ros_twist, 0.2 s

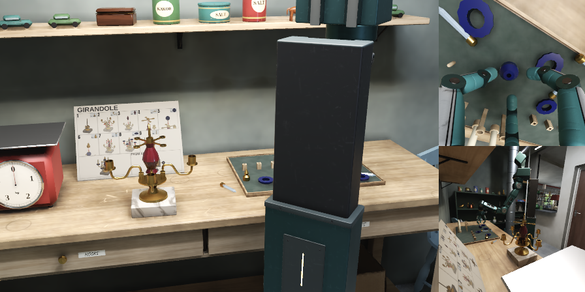R 488 156 88, -1 0 -100, -64 76 1, 51, tips 0 -34 153, 29 17 152, -29 17 153. Base. Camera -1200 -399 761, 79 51 -34, 53 -85 -1

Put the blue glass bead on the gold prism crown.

twist: {linear: {x: 0.016, y: 0.006, z: -0.051}, angular: {x: -0.01, y: -0.02, z: 0.01}}
gripper: {position: 0.051}
thumb: {thumb_x: 0.000, thumb_y: 0.000, thumb_z: 0.000}
index: {index_x: 0.000, index_y: 0.000, index_z: 0.000}
middle: {middle_x: 0.000, middle_y: 0.000, middle_z: 0.000}
cmd_vel: {linear: {x: 0.000, y: 0.000}, angular: {z: 0.00}}
